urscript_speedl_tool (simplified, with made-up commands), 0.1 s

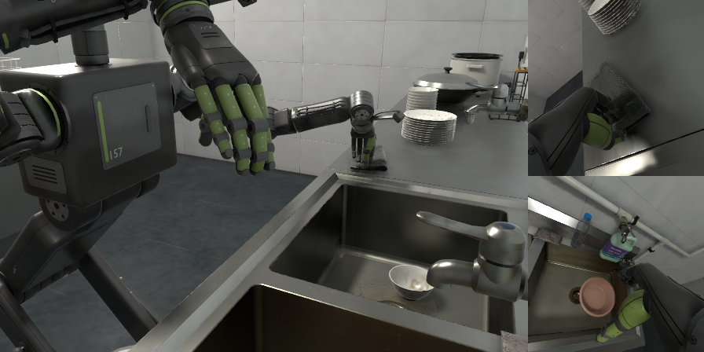R -37 140 460, 0 100 0, 61 0 -79, 96, tips 15 -12 123, 21 106 124, 4 106 125, -13 107 122, -28 104 102. L 317 430 1243, -1 100 -2, -36 -3 -93, 19, tips 15 -30 125, 21 -64 125, 4 -63 125, -12 -65 121, -28 -67 109. Camera 1248, 0 35 94, 100 1 0

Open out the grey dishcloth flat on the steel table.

right: speedl(in_tool([0.000, 0.000, 0.000, 0.00, 0.00, 0.00]), a=5)
right: rq_move(0)
right: set_thumb([0.000, 0.000, 0.000])
right: set_index([0.000, 0.000, 0.000])
right: set_middle([0.000, 0.000, 0.000])
right: set_ring([0.000, 0.000, 0.000])
right: set_little([0.000, 0.000, 0.000])
left: speedl(in_tool([0.000, -0.013, 0.000, 0.00, 0.00, 0.00]), a=5)
left: rq_move(222)
left: set_thumb([0.001, -0.023, 0.000])
left: set_index([0.000, 0.022, 0.004])
left: set_middle([0.000, 0.023, 0.008])
left: set_ring([0.000, 0.015, 0.000])
left: set_little([-0.001, 0.015, 0.000])
